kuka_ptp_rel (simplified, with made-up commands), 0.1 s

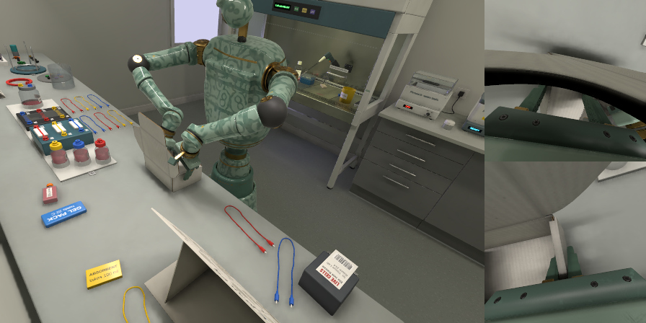R joints 88 22 -125 111 59 -80 137, 435 -97 24, 46 -2 -89, -2 -100 1, 9. L joints 98 34 -123 104 107 -43 72, 433 93 76, -1 -39 -92, -2 -92 39, 69. Torso joints 351. Base. Camera 934 787 705, -66 -51 -55, -68 72 13

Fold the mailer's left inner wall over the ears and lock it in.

R: PTP_REL {A1 -0.07, A2 -0.02, A3 -0.02, A4 -0.11, A5 -0.06, A6 0.08, A7 -0.05}
R: GRIP(7.8)
L: PTP_REL {A1 -0.34, A2 -2.57, A3 -0.44, A4 -1.22, A5 -1.73, A6 -3.17, A7 4.38}
L: GRIP(57.5)
